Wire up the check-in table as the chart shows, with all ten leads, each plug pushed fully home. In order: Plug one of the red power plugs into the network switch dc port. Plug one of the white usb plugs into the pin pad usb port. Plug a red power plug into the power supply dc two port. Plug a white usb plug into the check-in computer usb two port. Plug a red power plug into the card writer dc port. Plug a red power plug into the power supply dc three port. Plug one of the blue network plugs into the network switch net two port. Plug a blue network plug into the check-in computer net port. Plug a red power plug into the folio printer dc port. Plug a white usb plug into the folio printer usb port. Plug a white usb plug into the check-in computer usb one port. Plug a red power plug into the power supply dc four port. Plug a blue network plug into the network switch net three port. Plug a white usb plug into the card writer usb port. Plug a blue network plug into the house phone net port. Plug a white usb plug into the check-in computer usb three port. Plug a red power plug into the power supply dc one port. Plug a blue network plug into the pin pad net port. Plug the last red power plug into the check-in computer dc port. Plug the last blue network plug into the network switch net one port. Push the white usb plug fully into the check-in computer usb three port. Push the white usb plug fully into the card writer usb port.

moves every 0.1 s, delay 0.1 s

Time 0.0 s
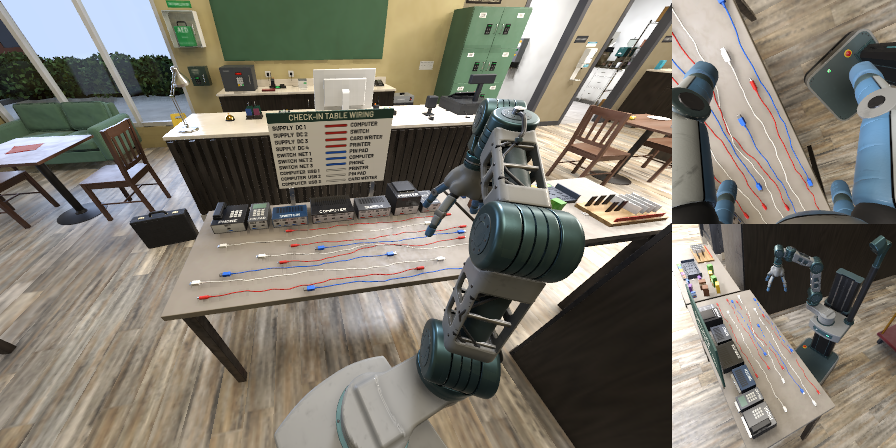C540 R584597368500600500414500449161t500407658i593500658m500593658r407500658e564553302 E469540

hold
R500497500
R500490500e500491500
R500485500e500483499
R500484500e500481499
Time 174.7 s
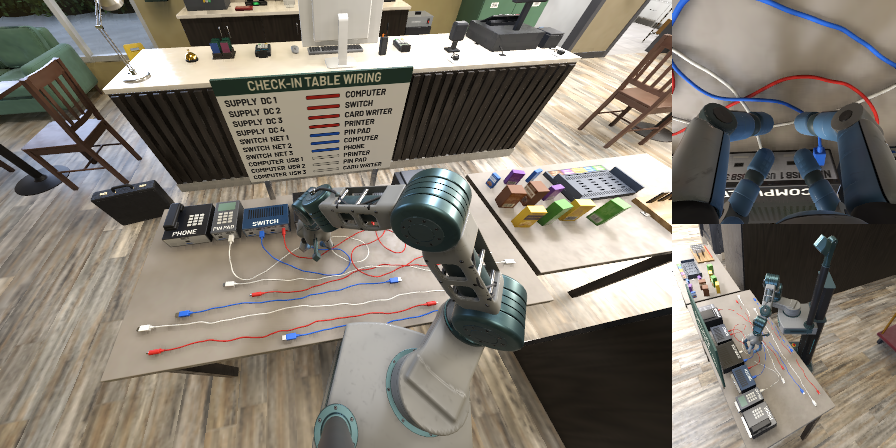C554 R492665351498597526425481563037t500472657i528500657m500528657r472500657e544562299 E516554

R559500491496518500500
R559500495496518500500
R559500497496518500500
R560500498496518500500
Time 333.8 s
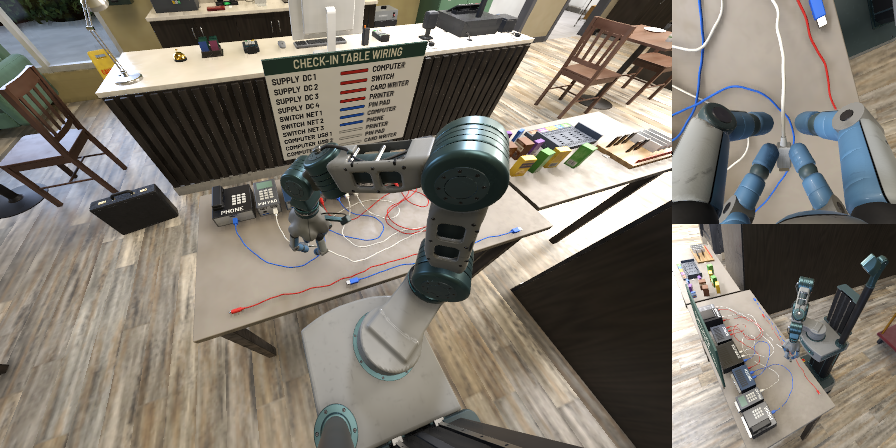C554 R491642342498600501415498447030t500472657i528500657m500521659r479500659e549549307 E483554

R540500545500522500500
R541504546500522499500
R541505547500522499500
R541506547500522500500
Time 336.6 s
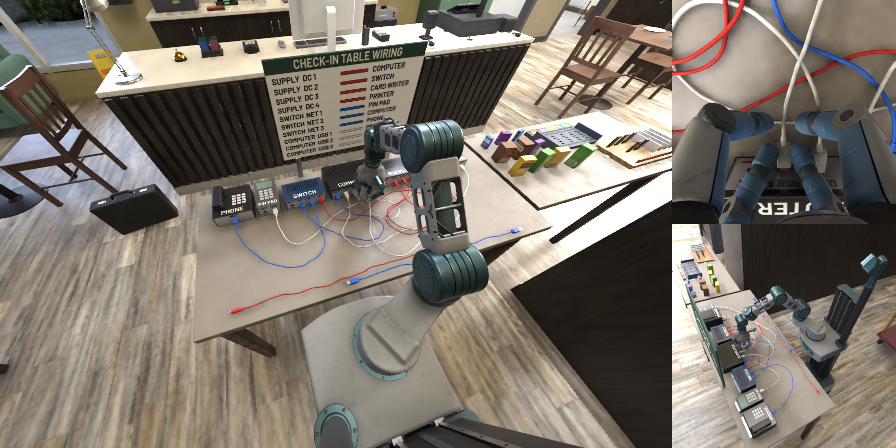C554 R536670411499600504412497547030t500472657i528500657m500521659r479500659e552570347 E483554

R499500502506500502500m500496497r505500497e505498491
R499500501505500501500r507500496
Rm500495497r508500496
Rm500491496r511500495
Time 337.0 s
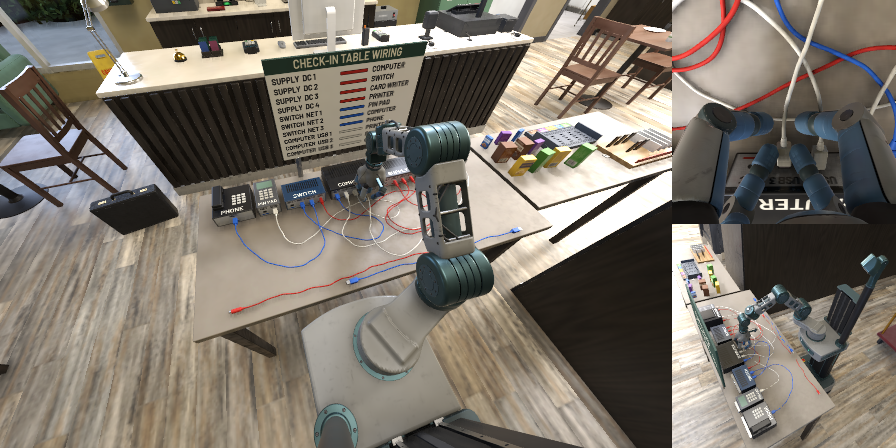C554 R536670411497600510412493546030t500472657i528500657m500521658r479500658e553569345 E483554

Rm500488495r513500494
Rt500505500i494500500m500498499r502500499
R499499502t500511500i488500500
Rt500511500i488500500
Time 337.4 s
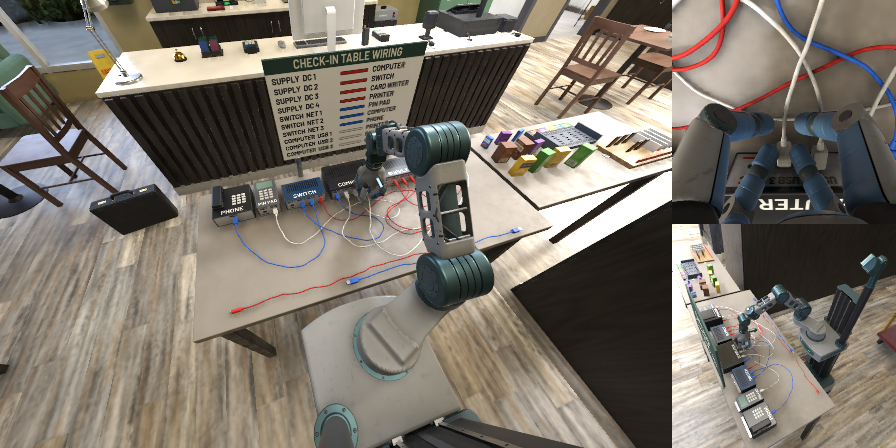C554 R536670411497600510412493546026t500477657i524500657m500522659r478500658e553569345 E483554

R499500503t500500499i498500498m500493497r507500497
R499500502t500503496i492500494m500482492r518500492
R499500502t500510492i481500487m500471484r529500484
R499500502t500517489i473500482m500463476r537500476
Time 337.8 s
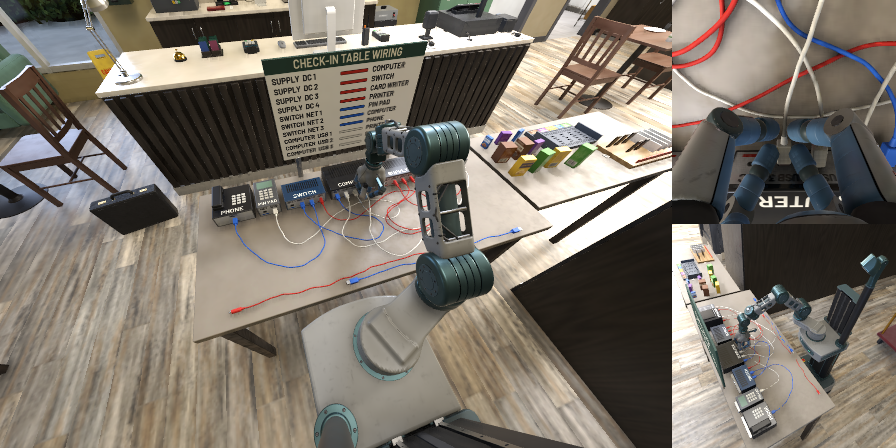C554 R536670412497599510412493546017t500485653i512500652m500520658r480500658e553569345 E483554

R499500502t500514492i479500486m500462476r537500476
R499500503t500510495i485500490
R499500503500500500500i485500490m500463476
R498500503
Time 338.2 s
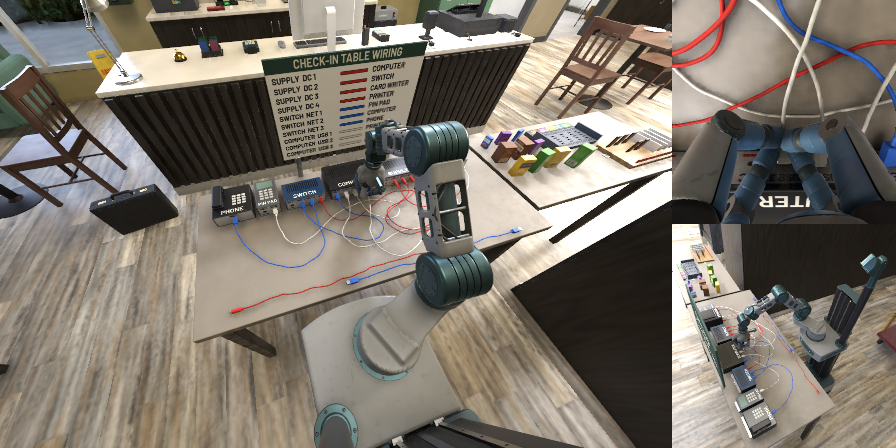C554 R536670412497600509412493547012t500489651i507500649m500519658r480500658e553569346 E483554

R498500504501500501500
R498500505502500501500t500504498i493500495m500470482r530500482
R498500506503500501500t500498501i501500500m500478489r522500489
R497500507504500501500t500492503i509500504m500487494r513500494
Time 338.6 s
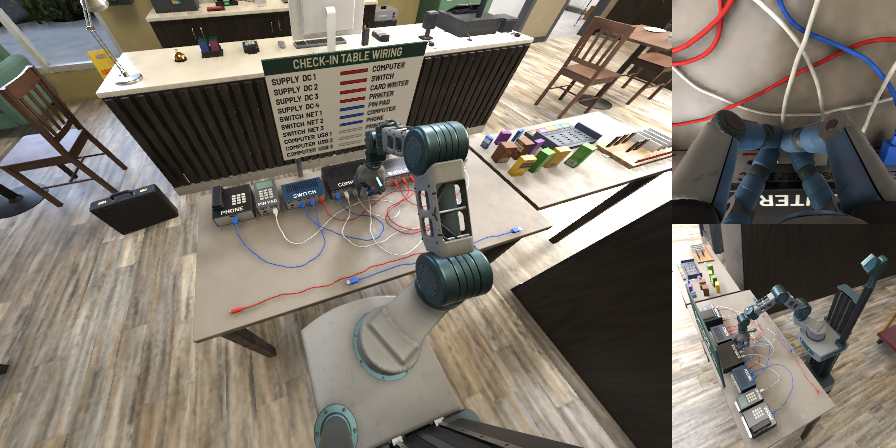C554 R536670413496599512412491547014t500487652i508500650m500520658r480500658e553569346 E483554

R497500507t500494503i508500504r514500494
Rt500505498i494500497m500474486r527500486
R499500501502500501500t500516491i479500486m500463475r538500475
R501500497503500501500i478500486m500462475r538500475
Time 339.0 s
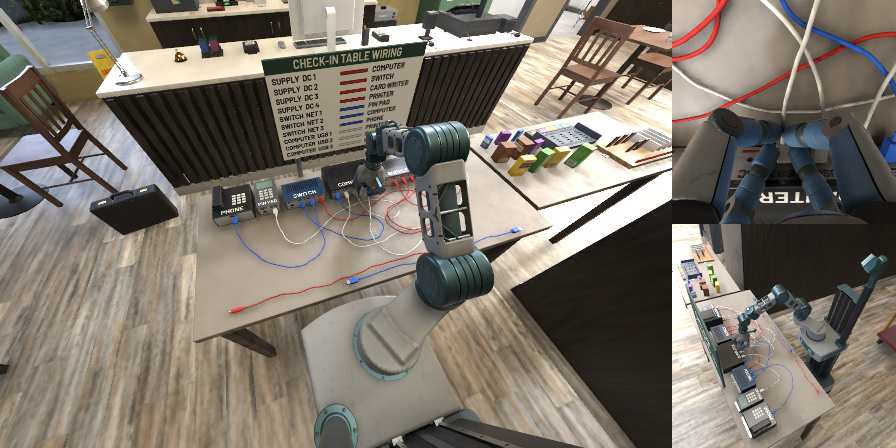C554 R536670413495599515412489546010t500490651i507500649m500519658r480500658e554569344 E483554

R501500496i485500490r538500475
Rt500508496i485500490
hold
Rt500509495i485500490
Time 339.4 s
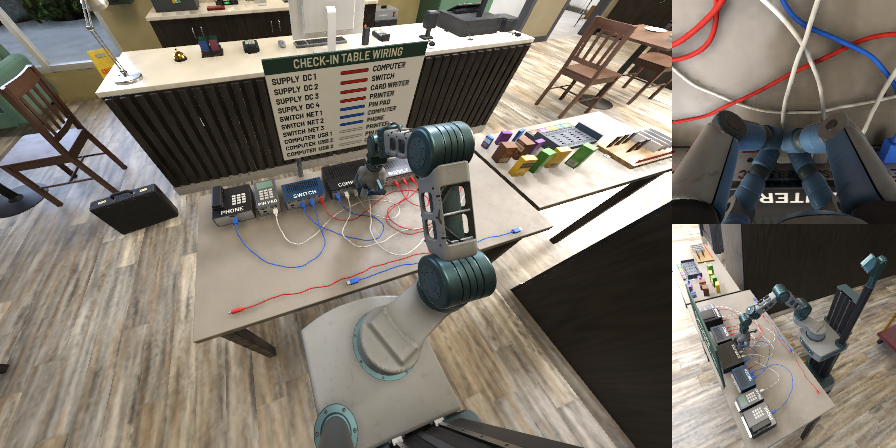C554 R536670413495599516412488546011t500489652i506500649m500519658r480500658e554568343 E483554

R500499499500500500500t500510494r539500474
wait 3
R500500500
hold
Ri484500489
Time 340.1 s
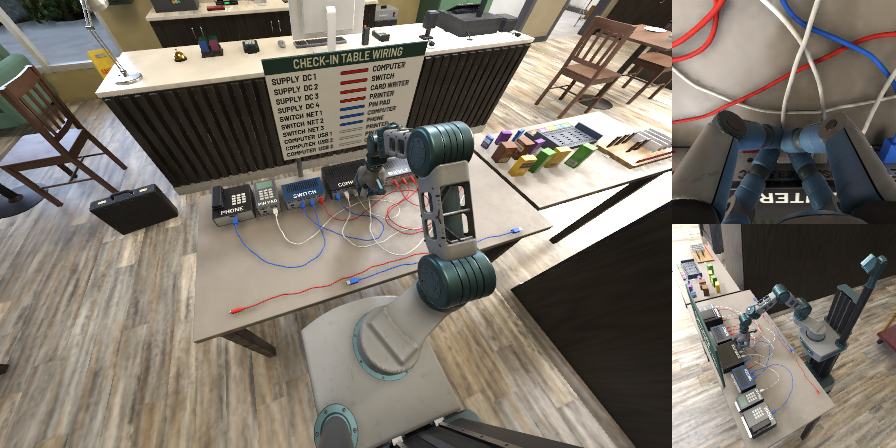C554 R536670413495599516412489546011t500489652i506500649m500519658r480500658e554568343 E483554

hold
Rr538500475
R500499499t500508495i488500492m500467478r534500478
R501499497t500497501i502500501m500484490r517500490
R501499496501500500500t500486505i517500507m500503498r498500498
R501499496503500501500t500484505i521500508m500508499r492500499
R501498495503500501500m500508499r492500499
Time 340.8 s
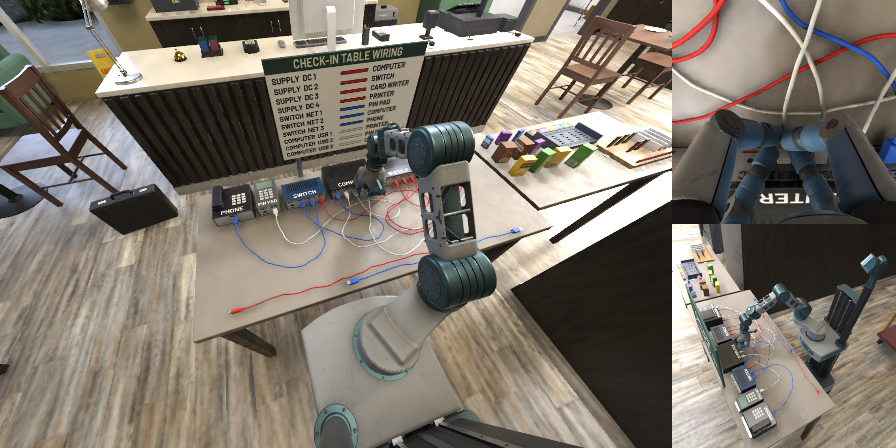C554 R536670412495598517412488546023t500481655i514500653m500522658r478500658e555568342 E483554

R501497496503500501500m500507500r493500500
R502494495t500498501m500503500r498500500
R504487491m500500501
R511485484m500499500
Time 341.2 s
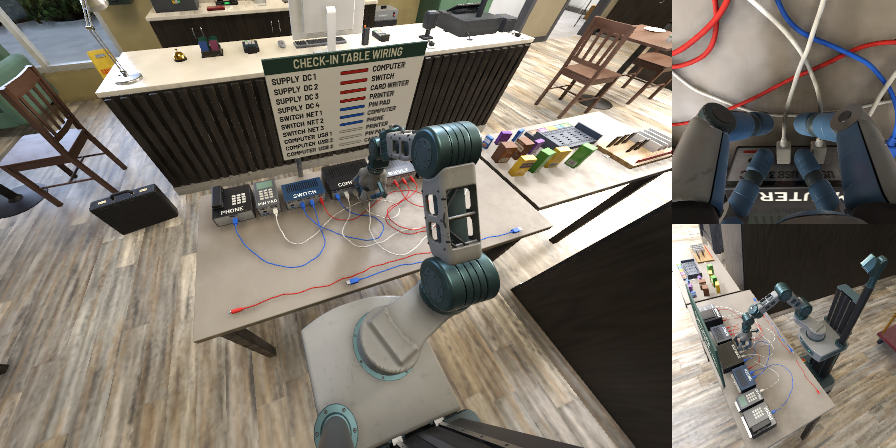C554 R537667410494598520412485546039t500472658i527500658m500529658r471500657e556565337 E483554

R521490476
R532496471499507500500
R539499467497519500500
R542500467496527500500
